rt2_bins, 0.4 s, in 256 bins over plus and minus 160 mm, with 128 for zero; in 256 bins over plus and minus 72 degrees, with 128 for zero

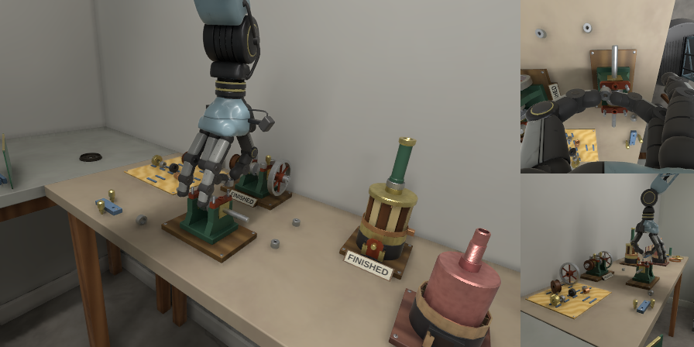R 587 -184 1005, 0 -2 -100, -97 26 -1, 12, tips 0 -21 158, 30 95 176, 0 14 160, -30 94 176. Base. Camera 68 -464 1253, 87 35 -36, 40 -91 9

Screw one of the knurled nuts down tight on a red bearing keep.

0 130 130 126 128 128 131 255 128 128 128 128 128 128 128 128 128 128 128 128 128 128 128
